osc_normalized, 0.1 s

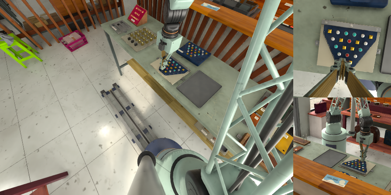R 558 419 908, 1 0 -100, -34 -94 0, 0. Camera 32 242 1458, 39 24 -89, 52 -85 0

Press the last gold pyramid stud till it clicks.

[-0.001, -0.001, -0.009, 0.000, 0.000, 0.000, 1.00]
